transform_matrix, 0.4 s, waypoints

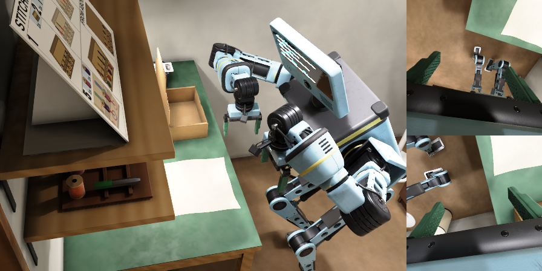R 373 -126 141, -1 2 -100, 99 -14 -1, 110. L 431 244 319, 0 0 -100, 0 -100 0, 110. Base. Camera 910 988 1255, -24 -69 -68, -96 28 5
right matrix: 0.144 0.989 -0.011 0.373 0.989 -0.144 0.019 -0.126 0.017 -0.013 -1.000 0.141; gripper: 0.110
left matrix: 1.000 0.000 -0.001 0.431 0.000 -1.000 -0.001 0.244 -0.001 0.001 -1.000 0.319; gripper: 0.110
base: 0.000 0.000 0.000

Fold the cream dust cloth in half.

right matrix: 0.151 0.988 -0.013 0.371 0.988 -0.151 0.021 -0.127 0.018 -0.016 -1.000 0.141
left matrix: 1.000 0.000 0.000 0.429 0.000 -1.000 -0.002 0.244 0.000 0.002 -1.000 0.320
base: 0.048 0.004 0.043
